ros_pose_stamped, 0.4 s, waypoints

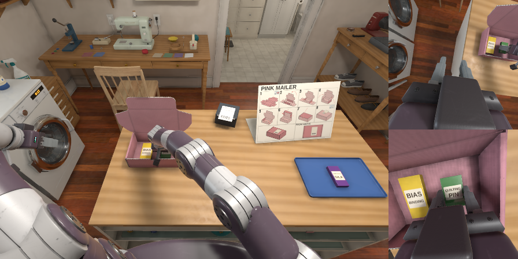R 587 143 885, 34 0 -94, 1 -100 0, 49. L 425 500 1149, 54 0 -84, 0 -100 0, 36. Base. Head 0 47. Camera 23 3 1653, 68 0 -73, 0 -100 0
right_pose: {position: {x: 0.5867, y: 0.1431, z: 0.8849}, orientation: {x: 0.985, y: 0.004, z: 0.175, w: 0.001}}
right_gripper: {position: 0.0486}
left_pose: {position: {x: 0.4247, y: 0.5002, z: 1.1487}, orientation: {x: -0.960, y: -0.001, z: -0.279, w: 0.000}}
left_gripper: {position: 0.0360}
base: {forward: 0.0000, left: 0.0000, turn_left: 0.000}
head: {pan: -0.001, tilt: 0.821}

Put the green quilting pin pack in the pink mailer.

right_pose: {position: {x: 0.5864, y: 0.1436, z: 0.8840}, orientation: {x: 0.985, y: 0.005, z: 0.174, w: 0.001}}
right_gripper: {position: 0.0626}
left_pose: {position: {x: 0.4245, y: 0.5001, z: 1.1491}, orientation: {x: -0.961, y: 0.000, z: -0.276, w: -0.001}}
base: {forward: 0.0000, left: -0.0002, turn_left: 0.000}
head: {pan: 0.001, tilt: 0.821}
